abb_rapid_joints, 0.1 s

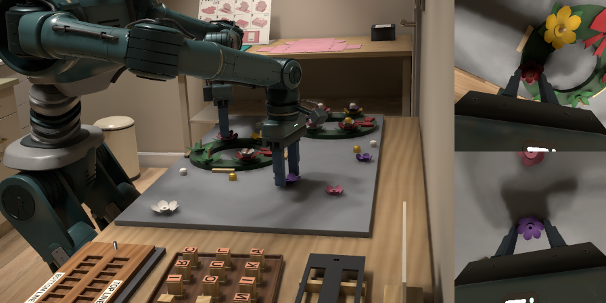R joints 85 26 -103 84 -94 74 -104, 502 -108 29, 1 0 -100, -28 -96 0, 55. L joints 60 46 -79 132 -112 95 -79, 308 142 56, 0 0 -100, 30 -95 0, 36. Torso joints 377. Base. Camera 702 -1291 453, -25 92 -29, 97 24 -7
T_ROB_R: MoveAbsJ [84.8,25.7,-103.4,84.2,-93.6,73.6,-104.3], vmax, fine, tool0;
T_ROB_R: g_MoveTo 54.7;
T_ROB_L: MoveAbsJ [60.3,45.8,-78.6,131.8,-112.1,95.4,-79.4], vmax, fine, tool0;
T_ROB_L: g_MoveTo 36.4;
Set_torso [377.1];
Set_base [0.0,0.0,0.0];

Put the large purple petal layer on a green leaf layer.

T_ROB_R: g_MoveTo 53.5;
T_ROB_L: g_MoveTo 44.0;
Set_base [-0.1,-0.1,0.0];
